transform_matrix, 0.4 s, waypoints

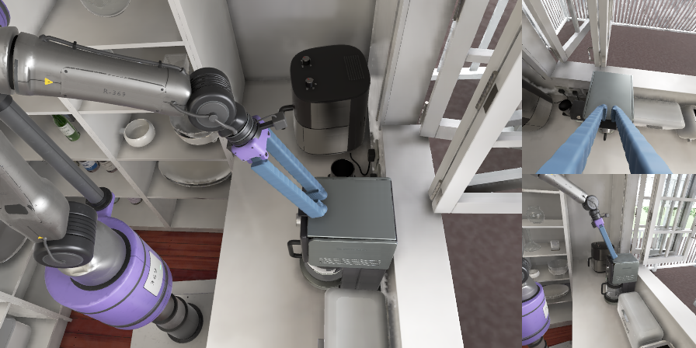R 689 38 470, 43 -5 -90, -11 -99 0, 14. Camera 661 -415 1325, -11 53 -84, 99 -1 -13
matrix: 0.895 -0.109 0.432 0.689 -0.097 -0.994 -0.049 0.038 0.435 0.002 -0.900 0.470; gripper: 0.014

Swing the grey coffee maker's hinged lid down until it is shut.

matrix: 0.898 -0.108 0.426 0.689 -0.097 -0.994 -0.049 0.038 0.429 0.003 -0.903 0.470
